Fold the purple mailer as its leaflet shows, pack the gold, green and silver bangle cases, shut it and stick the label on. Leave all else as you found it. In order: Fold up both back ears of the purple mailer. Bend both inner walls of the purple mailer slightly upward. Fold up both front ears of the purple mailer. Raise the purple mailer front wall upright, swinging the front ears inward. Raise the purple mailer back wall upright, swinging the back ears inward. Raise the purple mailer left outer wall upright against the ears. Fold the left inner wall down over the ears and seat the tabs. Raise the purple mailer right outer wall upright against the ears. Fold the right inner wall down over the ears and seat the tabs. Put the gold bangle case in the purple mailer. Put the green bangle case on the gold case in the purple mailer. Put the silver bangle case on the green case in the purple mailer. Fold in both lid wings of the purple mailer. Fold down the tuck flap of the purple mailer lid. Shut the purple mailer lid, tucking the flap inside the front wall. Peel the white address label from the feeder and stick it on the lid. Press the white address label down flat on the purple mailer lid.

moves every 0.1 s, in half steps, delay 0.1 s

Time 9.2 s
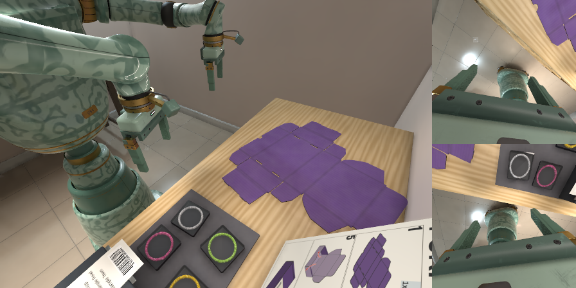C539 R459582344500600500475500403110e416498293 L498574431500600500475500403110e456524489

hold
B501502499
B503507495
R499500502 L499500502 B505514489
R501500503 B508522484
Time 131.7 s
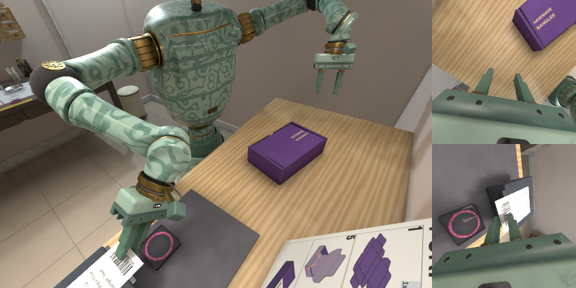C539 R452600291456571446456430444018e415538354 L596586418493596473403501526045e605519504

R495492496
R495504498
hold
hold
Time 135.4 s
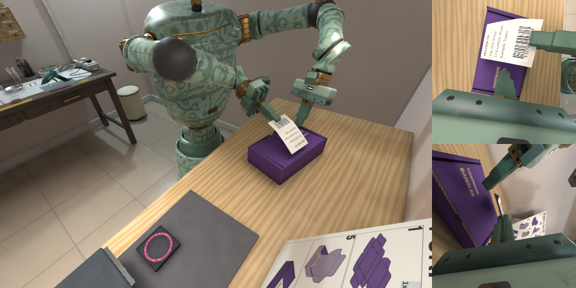C539 R543586377556534425520406472000e478533365 L561594379470593477440501580000e594530461

R498546504 L475524425
R493542510 L464528424e446526430
R492540514 L464530444e454522446
R492536514 L472530465
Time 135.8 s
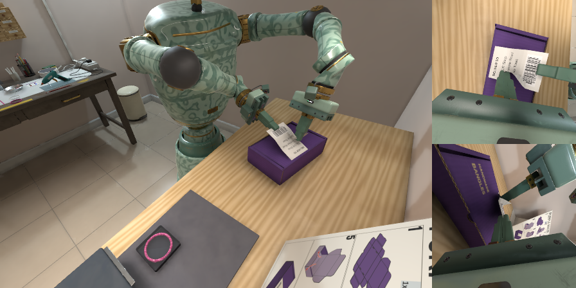C539 R543595378556535425520406472000e481540366 L556599366470593478441500580000e584535447

R494522508 L486526483
L495522496
L499512502
R498498504499500502513
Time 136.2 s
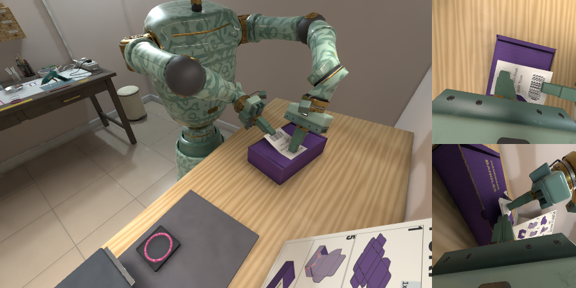C539 R542599379556534425520406472000e481543366 L553603362470593477440501580000e582538445

hold
hold
hold
R500500500502500501500
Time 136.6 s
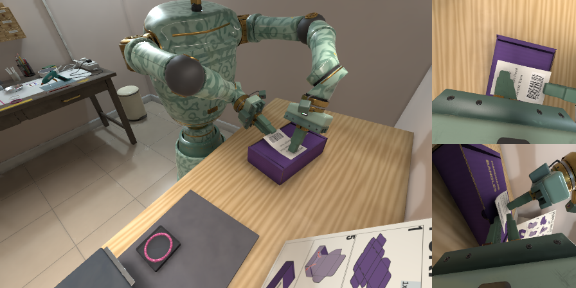C539 R542599380556535425521406472013e481543366 L553603362470593476440501580000e582538445

R494498508510500507500
R485498519518500513500
R478494530525500518500
R471486535528500521519 L499510502
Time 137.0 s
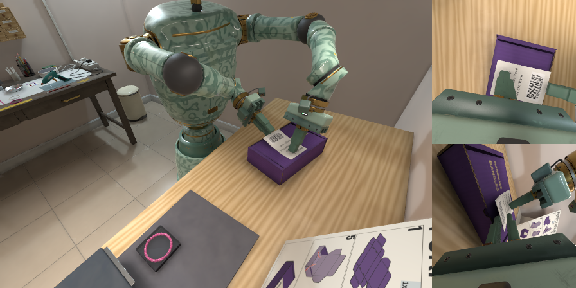C539 R539599383553545428527411463013e479540365 L553603362470593476440501580000e582538445

R464452532521500516500 L498498504
R462416522513500510540 L494484508500500500520
R465404509509500509538 L480472524500500500500
R474414499511502509500 L468472542500500500511
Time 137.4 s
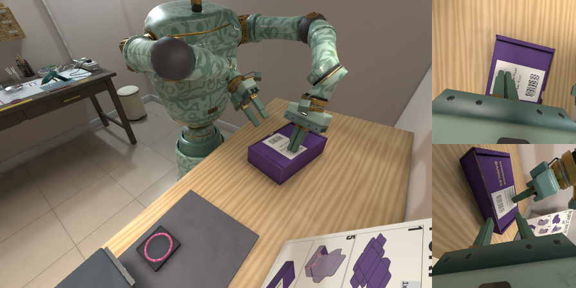C539 R532586389548560436536420452070e473525363 L552601364470593476440501580020e584535447

R486448496508502506500 L463490549e519468526
L466506546
R501496498500500500500 L479516532
R500498500 L492524514
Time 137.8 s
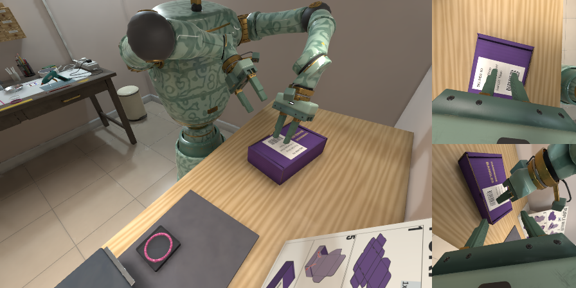C539 R529577388545565439538424448070e468521362 L545600373470593476440501580029e587531451

L497526503
L497522501
L499512502
hold
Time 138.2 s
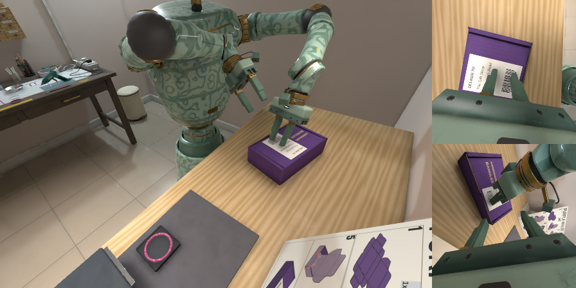C539 R529577388546565439538424448070e468521362 L545603374470592476440502580029e587533451

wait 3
R501500498
hold
R501500498
hold
hold
L499484502
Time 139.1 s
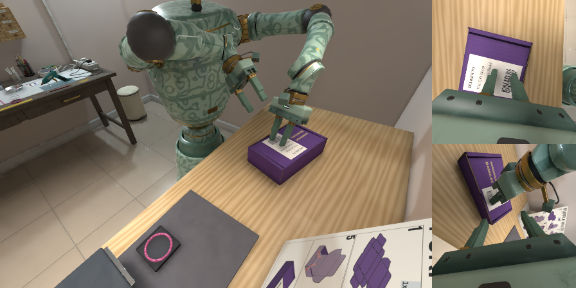C539 R529577388546565439538424448070e468521362 L545603374470592476440502580029e588533451

L504454506503500499517
L525424518
L549412533502500501524e524452548
L564414542e528454559
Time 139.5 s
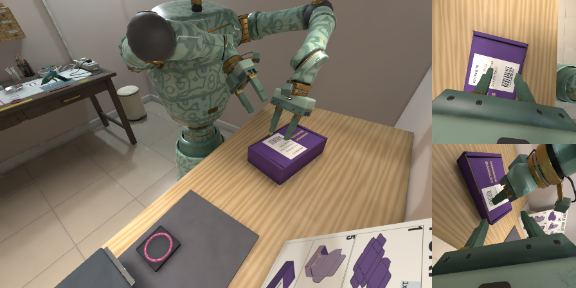C539 R529577388546565439538424448070e468521362 L548592377471593476440502580061e591525457

L571422543500500500512
L559438535
L540456527
L524474515
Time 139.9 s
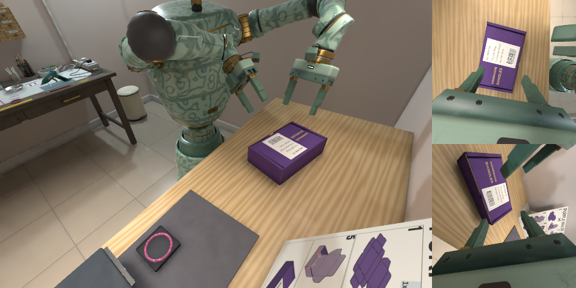C539 R530577388546565439538424448070e468521362 L562577385471593476440502580080e596519468

L510488507
hold
hold
L499500502
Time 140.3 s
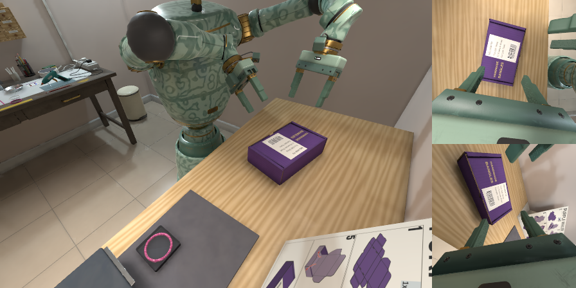C539 R530577388546565439538424448070e468521362 L564575386471593476440501580080e596519469

hold
hold
hold
hold
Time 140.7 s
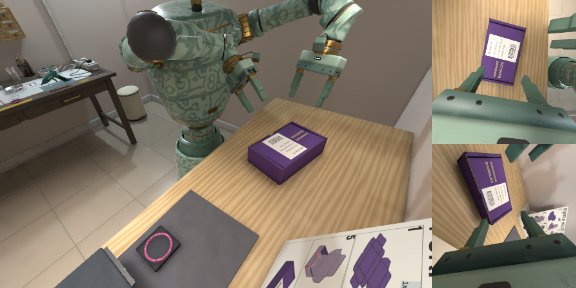C539 R530577388546565439538424448070e468521362 L564575386471593476440501580080e596519469

hold
hold
hold
hold
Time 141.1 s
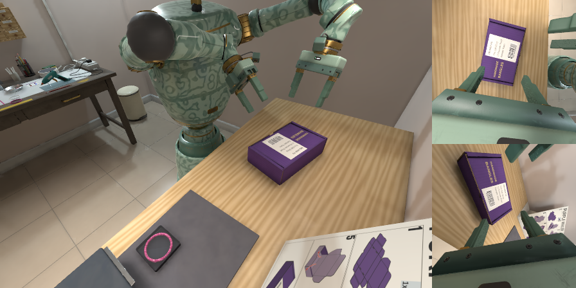C539 R530577388546565439538424448070e468521362 L564575386471593476440501580080e596519469

done
